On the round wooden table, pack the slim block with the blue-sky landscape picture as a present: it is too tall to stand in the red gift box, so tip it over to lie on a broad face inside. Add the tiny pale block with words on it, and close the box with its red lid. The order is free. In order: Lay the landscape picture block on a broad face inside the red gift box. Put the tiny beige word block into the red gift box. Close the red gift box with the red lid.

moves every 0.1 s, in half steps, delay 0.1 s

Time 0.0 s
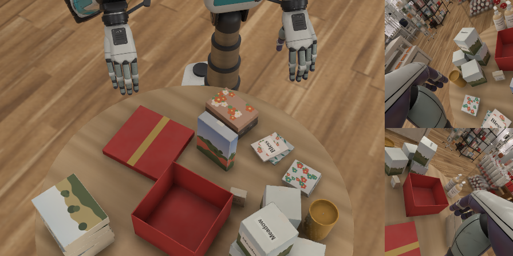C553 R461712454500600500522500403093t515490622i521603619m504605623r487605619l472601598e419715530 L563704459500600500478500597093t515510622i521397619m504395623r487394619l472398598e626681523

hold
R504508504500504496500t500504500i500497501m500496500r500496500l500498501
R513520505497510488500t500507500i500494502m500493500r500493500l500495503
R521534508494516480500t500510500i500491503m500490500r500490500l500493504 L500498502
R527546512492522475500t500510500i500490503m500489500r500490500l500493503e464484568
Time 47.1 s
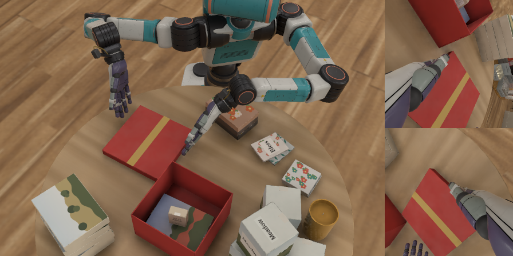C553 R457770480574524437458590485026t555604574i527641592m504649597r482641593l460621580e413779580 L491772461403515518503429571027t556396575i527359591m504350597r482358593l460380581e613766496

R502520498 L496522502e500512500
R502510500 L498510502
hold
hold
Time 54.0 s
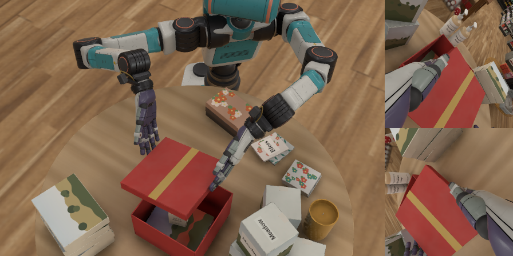C553 R481750434571510431460587471024t555604574i527641592m504645602r483636599l460620581e415765529 L510748417405525516500446584026t556396575i527359591m504352598r483360595l460382583e600746497

R487460513505494516500m500505496r500498502 L517464490r500502502l500498498
R497470508513494531500m501507494r500505495 L516448499r500495494l501497496e485470509
R502494504518492541500m501506494r500508492 L529444507502500502500r500493492l501497496
R506514501520492544500 L543452514506500501500r500494493
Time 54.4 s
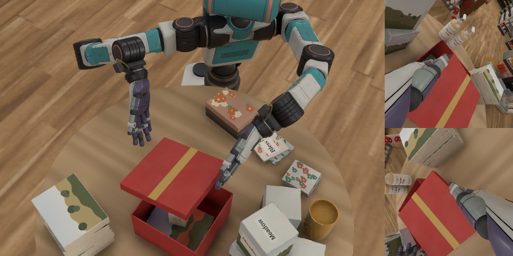C553 R478743437572521434451583473025t555604574i527641592m504647600r483632603l460620581e417763524 L514741416404523518502445583026t556396575i527359591m504351598r482363599l460382583e597743498

R508520501520492546500m500501498r499506493 L556466523508500501500l500499499
R508520501521490548500 L563476528510502503500
R510520501523490548500 L567480528510502503500
R512522499522492546500 L563484526508502501500
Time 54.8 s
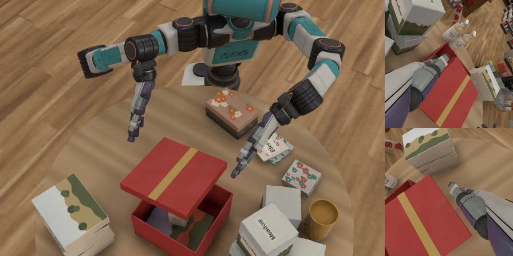C553 R479748438563555445426564480027t555604574i527641592m504650597r482641593l460620581e424759512 L526732420404520519503440580026t556396575i527359591m504351597r482358592l460380581e607740500

R514522499520492544500 L557484525508500501500
R514522501518492544500e523438492 L552484523508500501500e544494516
R512520501518492543500e519418508 L550486521508502501500e540492516
R508518503518492541500e523424506 L546486520506502501500
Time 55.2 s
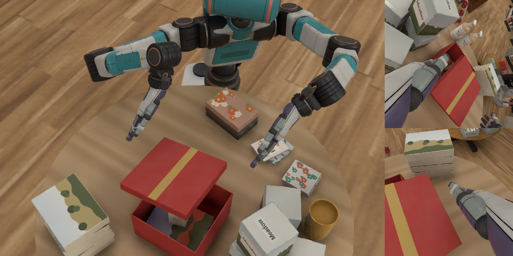C553 R481754438542581459409538482027t555604574i527641592m504650597r482642592l460620581e431751504 L539729426404518520504435576026t556396575i527359591m504351597r482358592l460380581e618739504

R508518501517492537500e528438499 L542488518506502501500
R508518499515494533500e530446497 L536490515506500501500
R508516501513496527500e528458495 L531492513504500502500
R506512501510496523500e526468494 L527490514504502500500
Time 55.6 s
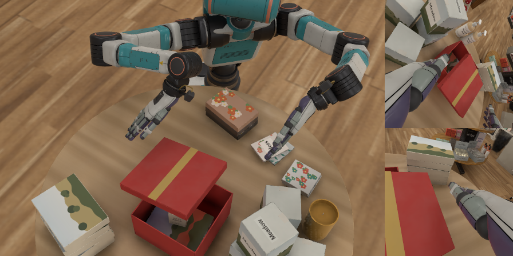C553 R482759438519594472403514480027t555604574i527641592m504650597r482642592l460620581e437736505 L548727429404515522505431572026t556396575i527359591m504351597r482358592l460380581e625738507

R504510500508496519500e522474496 L523494510504502500500
R502506500505498514500e516482497 L517494508
R502502502503498508500 L509496507
L502496504500500500500
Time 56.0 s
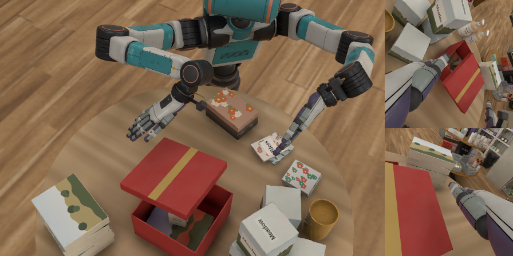C553 R483761439505598479402500478027t555604574i527641592m504650597r482642592l460620581e442730504 L553725432404514523506429571026t556396575i527359591m504351597r482358592l460380581e628738508

L500500500
R500498502
L500498500
hold
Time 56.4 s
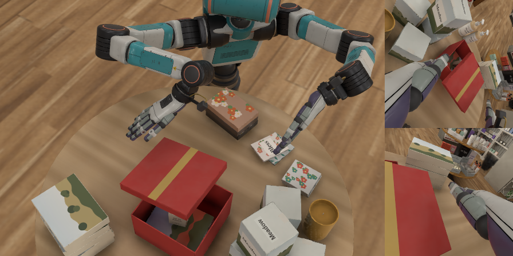C553 R482762439504598479402499478027t555604574i527641592m504650597r482642592l460620581e442730504 L553725432404514523506429571026t556396575i527359591m504351597r482358592l460380581e628738508

R500498500 L502498500
hold
hold
hold
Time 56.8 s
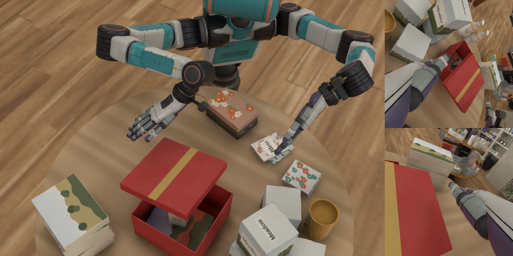C553 R483762439504598479403499478027t555604574i527641592m504650597r482642592l460620581e442730503 L554725432404514522506429571026t556396575i527359591m504351597r482358592l460380581e628738508

Ri500499501m500501499
Rt504497501i500497503m500500499
Rt520479513i498489511m500493507r501497503 L498498502
Rt520451531i497482517m500480517r502490511l502497504
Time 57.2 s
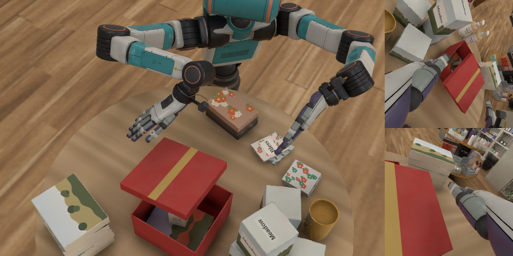C553 R483762439504598479403499478027t558602575i526638594m504650596r482642592l460620581e442730503 L554725432404514522506429571026t556396575i527359591m504351597r482358592l460380581e628738508

Rt496424544i496474520m500472521r503480518l505493509
Rt453413537i496475516m500471517r504471521l509486514
Rt443433517i498482509m500473510r503478514l509486512
Rt457463502i499491504m500483505r502488507
